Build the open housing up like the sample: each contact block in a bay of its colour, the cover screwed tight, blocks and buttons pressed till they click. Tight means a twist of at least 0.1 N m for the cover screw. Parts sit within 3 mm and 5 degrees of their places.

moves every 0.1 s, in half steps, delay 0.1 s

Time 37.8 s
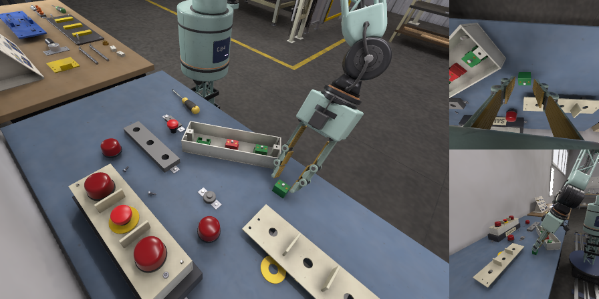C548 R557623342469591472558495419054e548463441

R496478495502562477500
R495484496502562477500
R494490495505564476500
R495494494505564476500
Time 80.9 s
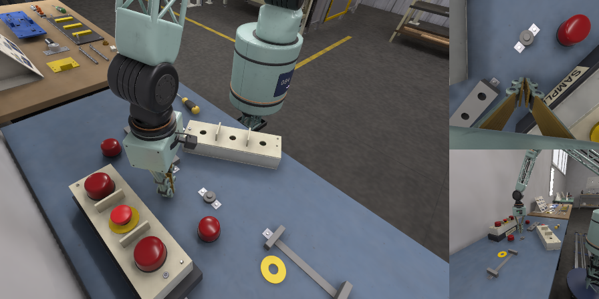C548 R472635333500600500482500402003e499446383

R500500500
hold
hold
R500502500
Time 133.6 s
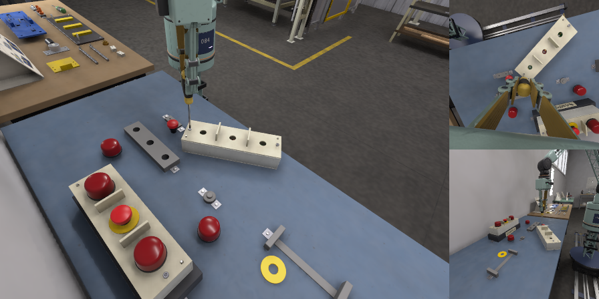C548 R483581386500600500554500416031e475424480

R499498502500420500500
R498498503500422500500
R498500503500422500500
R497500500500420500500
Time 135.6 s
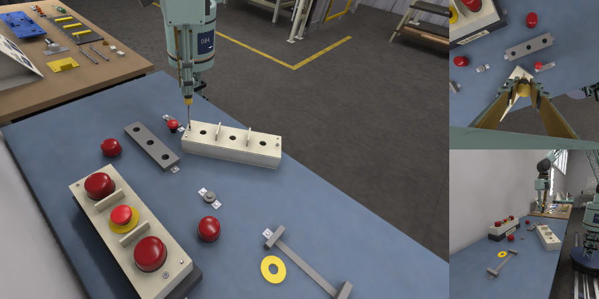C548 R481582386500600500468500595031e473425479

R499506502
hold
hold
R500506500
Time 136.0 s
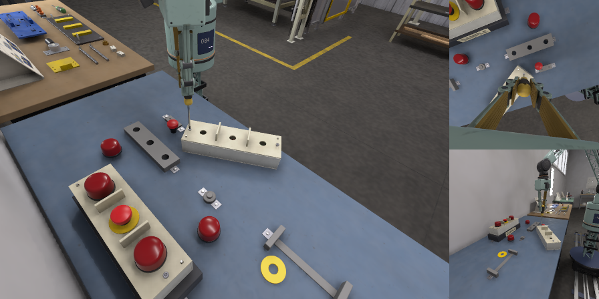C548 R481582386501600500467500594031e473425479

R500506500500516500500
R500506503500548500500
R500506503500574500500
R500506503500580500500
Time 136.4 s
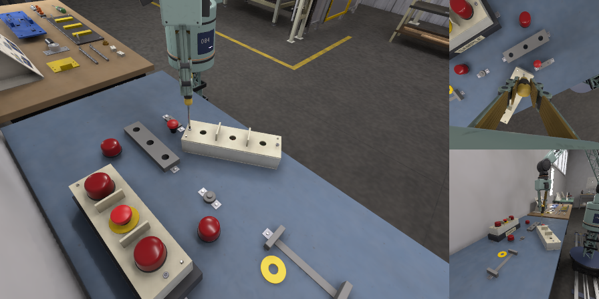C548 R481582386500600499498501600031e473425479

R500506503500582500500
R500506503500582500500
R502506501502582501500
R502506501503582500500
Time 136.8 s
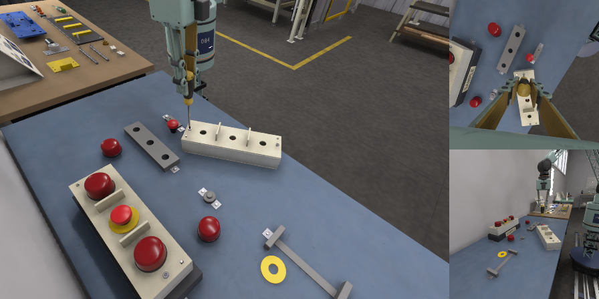C548 R482582386500600500555500583031e474425480

R503506502500582500500
R502506504500582500500
R503506502500582500500
R503506500503582500500
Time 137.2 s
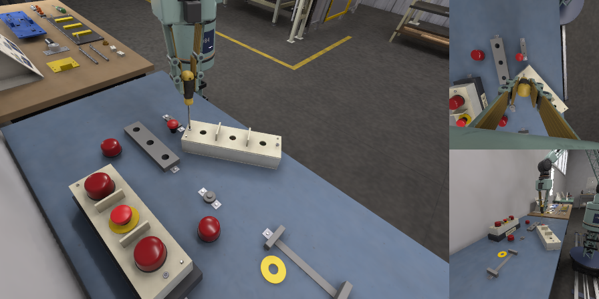C548 R482582387500600499590500543031e474425480

R503506500501580498500
R502506501501582498500
R503506502500582500500
R503506500502582501500
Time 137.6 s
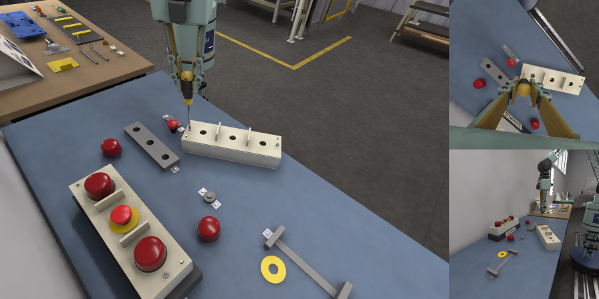C548 R483582387500600499597499476031e474424480

R504506498503582500500
R501506498501580498500
R502506501501582498500
R503506500500582500500
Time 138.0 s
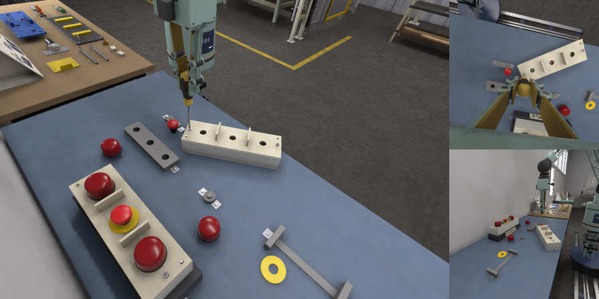C548 R483582386500600499566499424031e474425480

R501506498501582498500
R501506498501582498500
R501506498501582498500
R501506498501582498500
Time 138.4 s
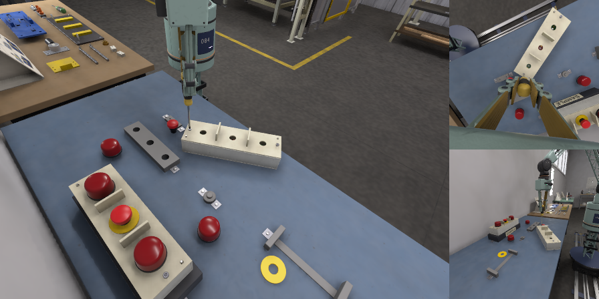C548 R483582386500600500518499402031e475425479

R501506498501582498500
R498506499501580498500
R498506499501582498500
R500506500500582500500
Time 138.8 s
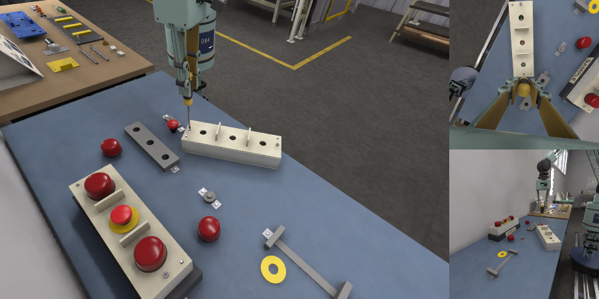C548 R483582385500600500451500413031e475426479

R500506500500582500500
R498506499501582498500
R497506500500580497500
R498502499500560497500
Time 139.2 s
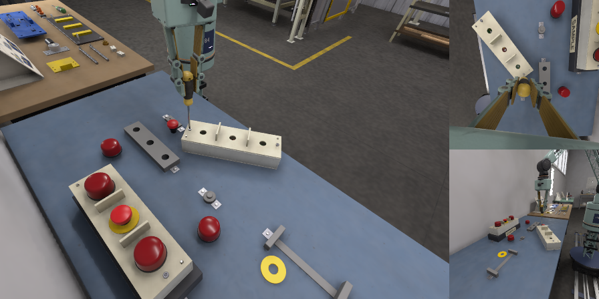C548 R482582385500600500414500450031e475426479

R502494501500528500500
R503492500500486500500
R503492502500448500500
R502498501500426500500
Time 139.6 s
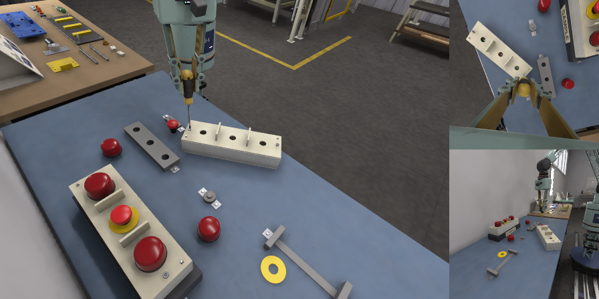C548 R483581385500600500410500456031e474426479

R502500501500420500500
R502500501501420498500
R503500502500422500500
R503500502500422500500
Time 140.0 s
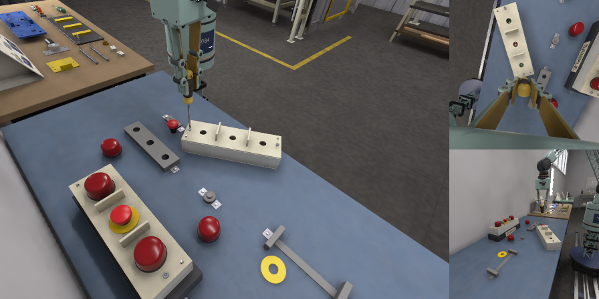C548 R483581385500600500451500413031e474425479

R502498504500420500500
R500498503500420500500
R499500502500422500500
R499500502500422500500
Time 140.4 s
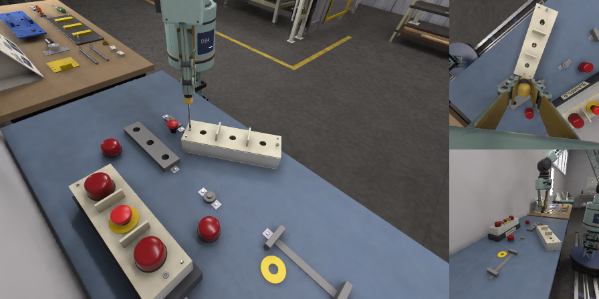C548 R483581386500600500517500402031e475425480

R499500502500420500500
R500500503500420500500
R499500504500422500500
R498500503500420500500
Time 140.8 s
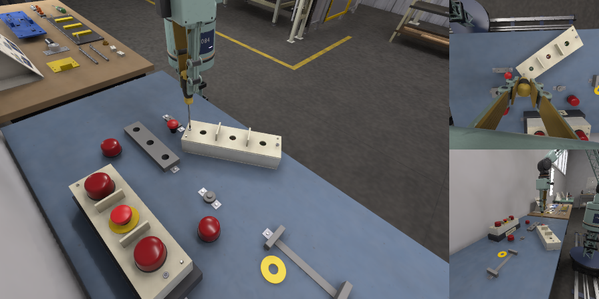C548 R483581386500600500571500429031e475425480

R497498500500420500500
R497498500500420500500
R497500500500420500500
R497500500500420500500
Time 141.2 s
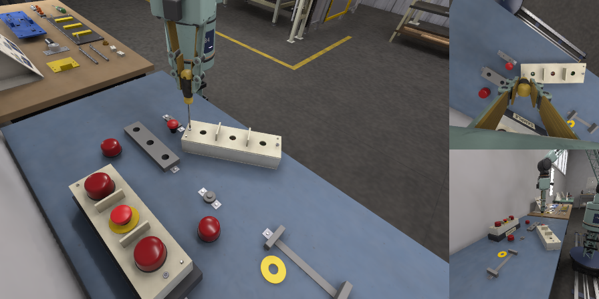C548 R483581387501600500597500476031e474424480

R497500500500422500500
R497498500500422500500
R497500500500420500500
R498500499500420500500
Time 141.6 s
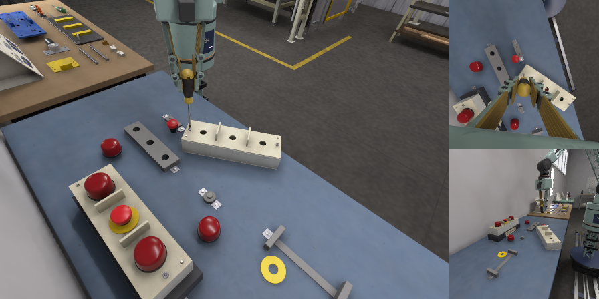C548 R482581387501600500590499543031e474425480

R498500499499422502500
R497498498499422502500
R498498499498420499500
R498500499500420500500
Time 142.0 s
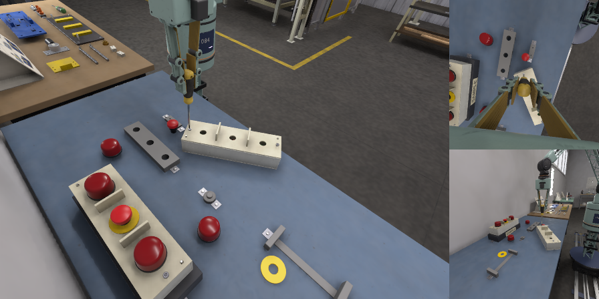C548 R482581386500600500556500583031e474425480

R498500499500420500500
R500500497500420500500
R498502496500420500500
R500504497500422500500
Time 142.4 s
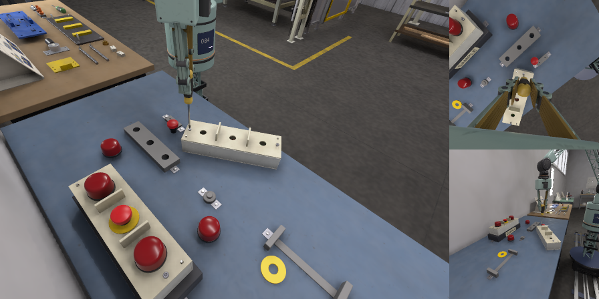C548 R481581386500600500491500600031e474425480

R500508497500448500500
R500510500
R499508502500498500500
hold
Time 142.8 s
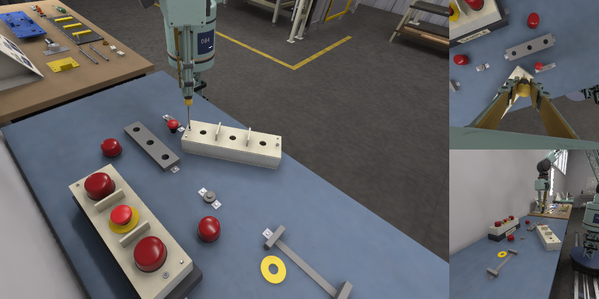C548 R481582385500600500468500595031e474425479

R500506500
hold
R502506501500502500500
R500506503500528500500
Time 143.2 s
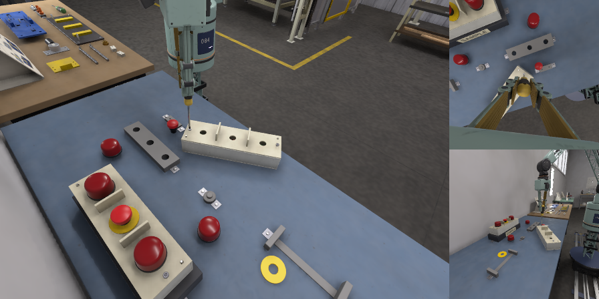C548 R481582385500600500468500595031e474425479

R499506502500560500500
R499506502501576498500
R499506502501582498500
R500506503500582500500
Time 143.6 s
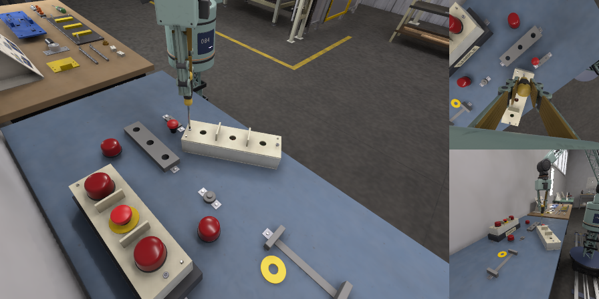C548 R481582386501600500519500598031e473425479

R502506504500582500500
R502506504500582500500
R500506503500580500500
R502506501503582500500
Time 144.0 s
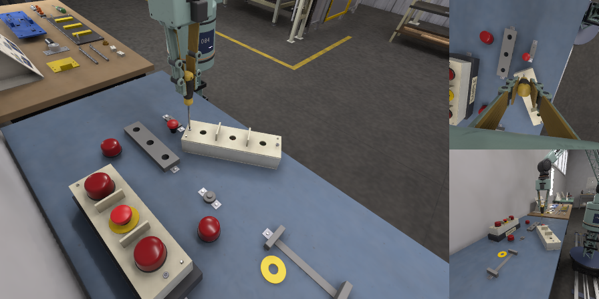C548 R482582387500600499572500569031e474425480

R502506501503582500500
R503506502500582500500
R503506502500580500500
R504506501502580501500
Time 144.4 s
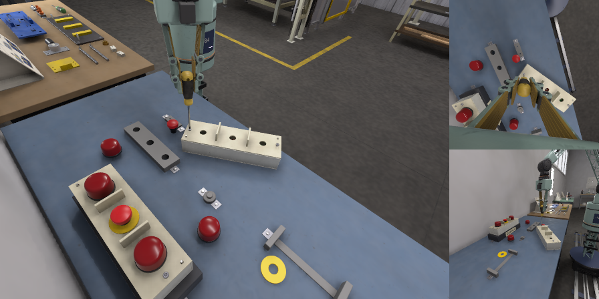C548 R482582387500600499597500523031e474425480

R503506500503582500500
R503506502500582500500
R502506501500582500500
R503506500501582498500
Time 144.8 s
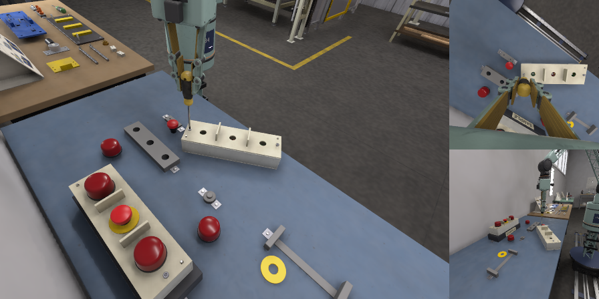C548 R483582387500600499590500456031e475425480

R503506500501582498500
R503506500501582498500
R503506500501580498500
R501506498501580498500
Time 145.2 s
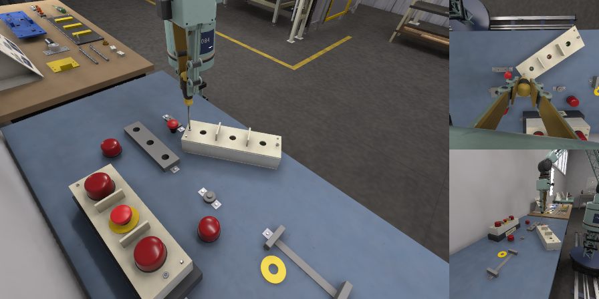C548 R483582386500600499549499413031e475425480

R501506498501582498500
R501506498501582498500
R501506498501582498500
R501506498501582498500
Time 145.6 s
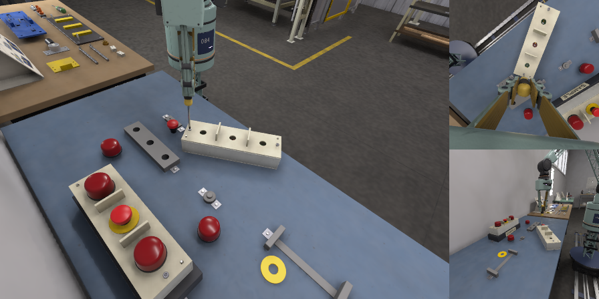C548 R483582386500600499497499400031e475425479

R500506497501580498500
R500506497501580498500
R498506499501582498500
R498506499500582500500
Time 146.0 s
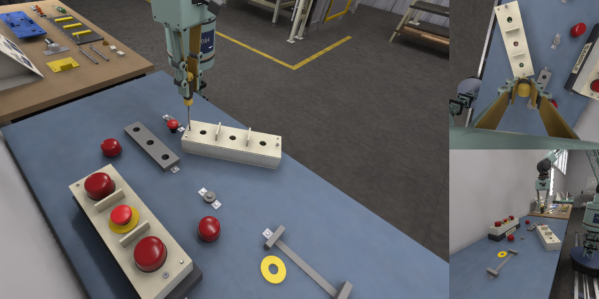C548 R483582385500600500434500425031e475426478

R498506499500582500500
R499506502500576500500
R499498502498546499500
R500492500500512500500
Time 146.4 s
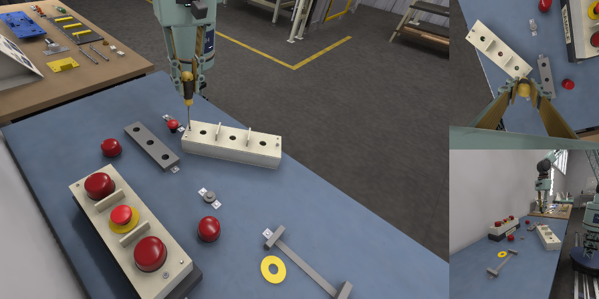C548 R483582385500600500407500464031e475426478

R503492500501470498500
R503496500500436500500
R502500501500422500500
R502498504500420500500
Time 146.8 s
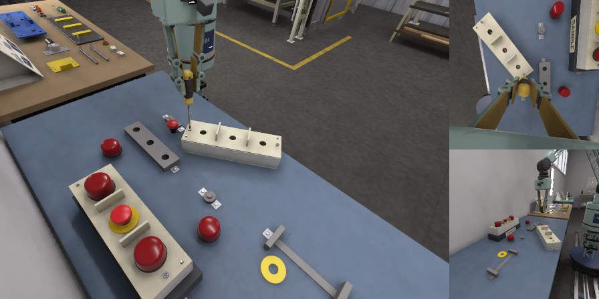C548 R483581385500600500427500432031e474425479

R502500504500422500500
R502500504500422500500
R500500503500420500500
R500500503500420500500
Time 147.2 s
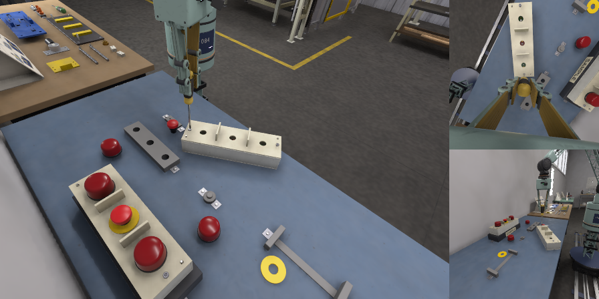C548 R483581386500600500479500402031e475425480

R500498503500420500500
R500498503500420500500
R499500502500420500500
R499500502500422500500
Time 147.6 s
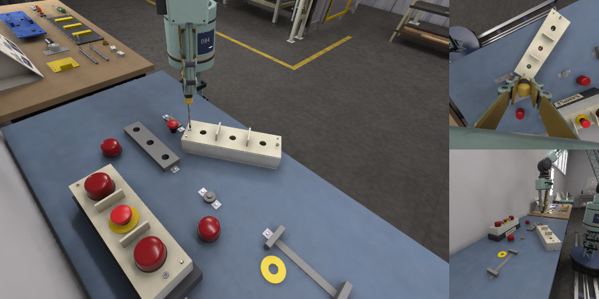C548 R483581386500600500532500405031e475425480

R498500503500422500500
R498498503500420500500
R497498500500420500500
R497500500502420501500
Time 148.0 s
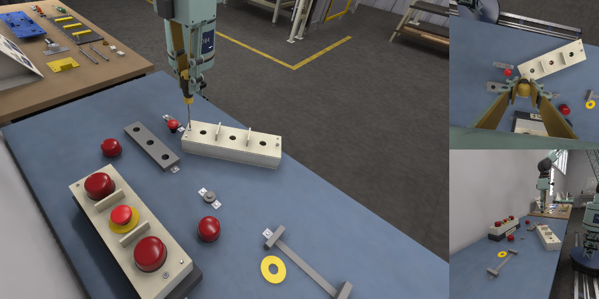C548 R483581387501600500580499441031e474424480

R497500500500422500500
R497500500500422500500
R497498500500420500500
R497500500500420500500
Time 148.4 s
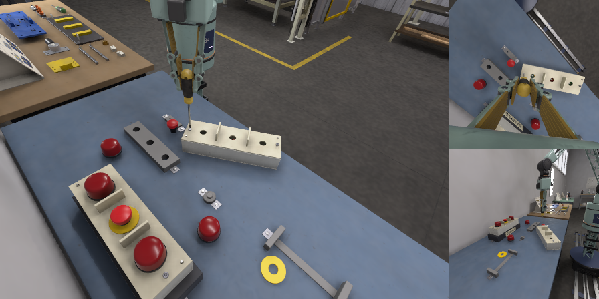C548 R482581387500600500600500497031e474425480

R497500500500422500500
R497500498498422499500
R497500498498420499500
R498500499500420500500
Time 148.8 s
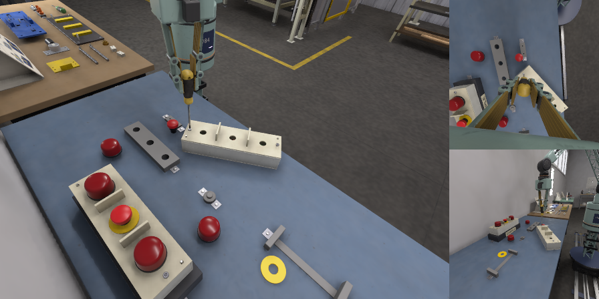C548 R482581387501600500579499561031e473425480

R498500499499420502500
R498500496499420502500
R500498497500420500500
R500498497500422500500
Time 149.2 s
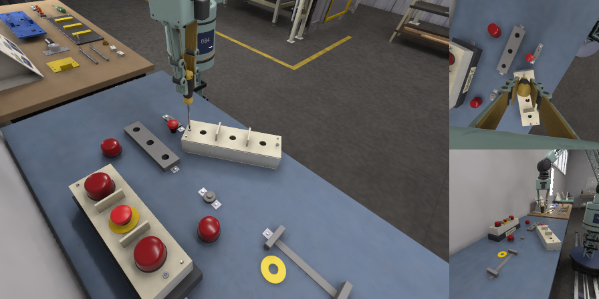C548 R481581386500600500529500596031e474425480

R500502497500422500500
R500504497498420499500
R500506497498430499500
R500508500500460500500
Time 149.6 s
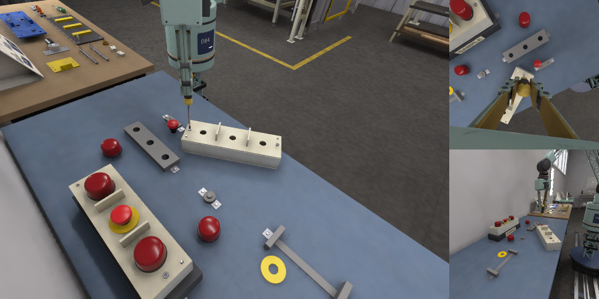C548 R481582385500600500472500596031e473425479

R500508500
R500506500
hold
hold
R500506503500534500500
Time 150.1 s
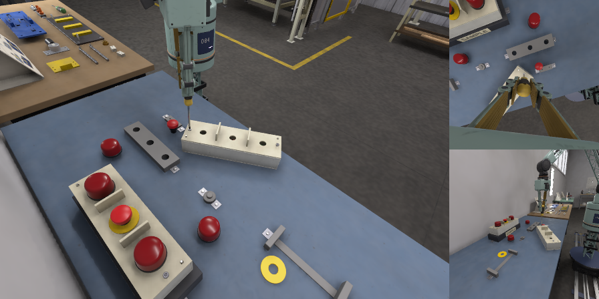C548 R481582385500600500467500594031e473426479

R500506503500568500500
R500506503500580500500
R500506503500580500500
R500506503500580500500
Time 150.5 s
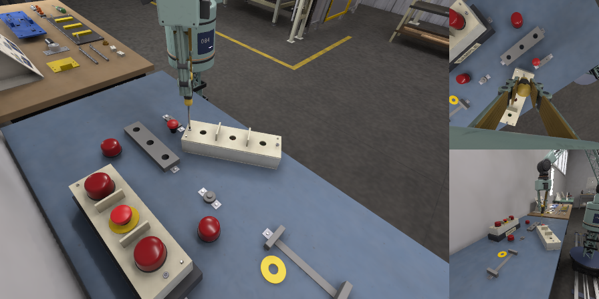C548 R481582386500600500506500600031e474425479

R500506503500580500500
R500506503501580498500
R500506503501580498500
R502506504502580501500
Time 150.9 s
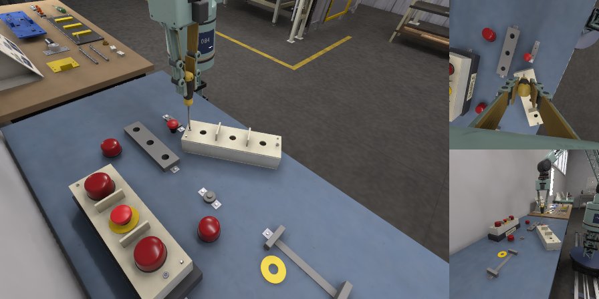C548 R481582386500600500561500579031e474425480

R503506502502582501500
R503506502502582501500
R502506501501574498500
R502506501501564498500
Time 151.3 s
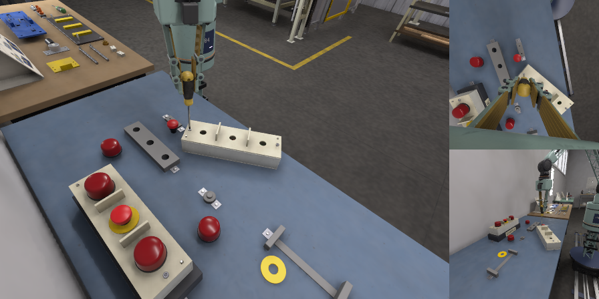C548 R482582387500600499595500530031e474425480

R502506501501558498500
R502506501502558501500
R503506500502558501500
R502506501501558498500
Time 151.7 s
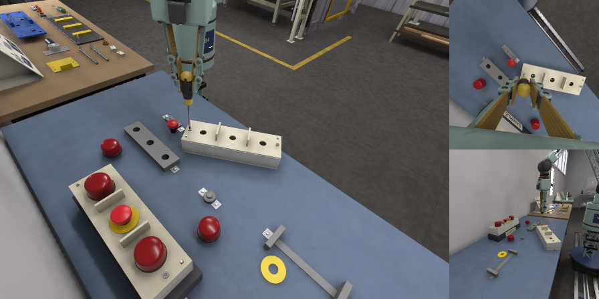C548 R482582387500600499599500485031e474425480

R502506501501556498500
R502506501500558500500
R504506501502558501500
R503506500503558500500
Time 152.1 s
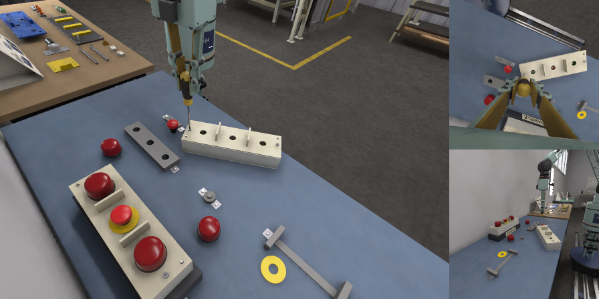C548 R483582387500600499583499445031e474425480

R501506498501558498500
R500506500501558498500
R502506501500558500500
R503506500501558498500
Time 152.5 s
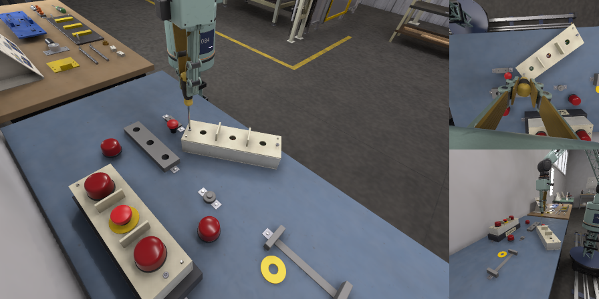C548 R483582386500600499553499415031e475425479

R501506498501560498500
R501506498501560498500
R501506498501560498500
R501506498501560498500
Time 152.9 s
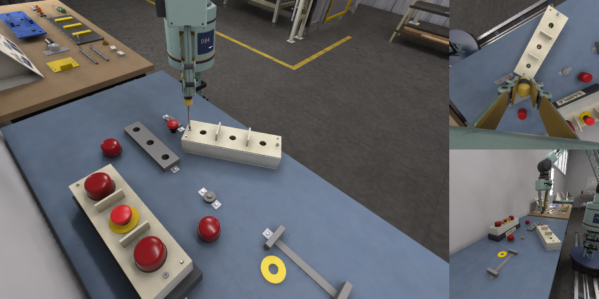C548 R483582386500600499514499401031e475425479

R500506500501548498500
R500500500500482500500
hold
R500500500500490500500
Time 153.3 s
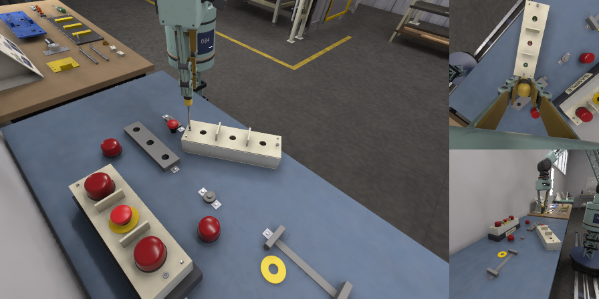C548 R483582386500600500501500400031e475426479

hold
hold
R500492500
R502482501499496502500
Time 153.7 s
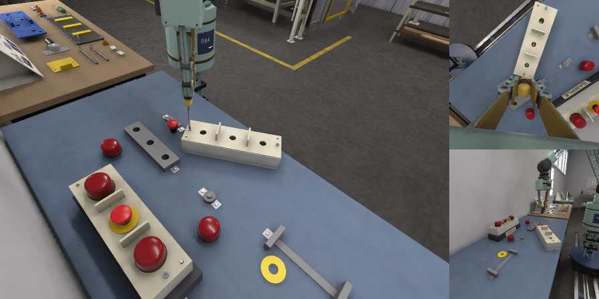C548 R483582386500600500500500400031e475426479

R503474500499478502500
R506472499499460502500
R512472497500444500500
R520472497500434500500
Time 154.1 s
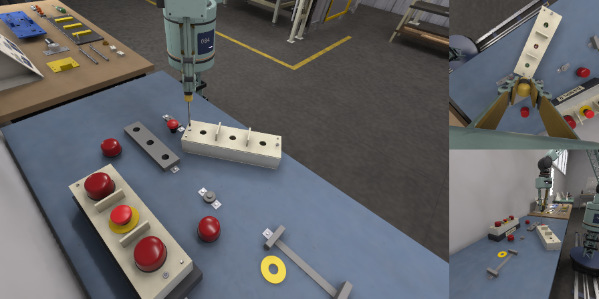C548 R484577385499600499522499402031e475423482

R524476495500432500500
R528480496499432502500
R532482494497430500500
R536482494497430500500
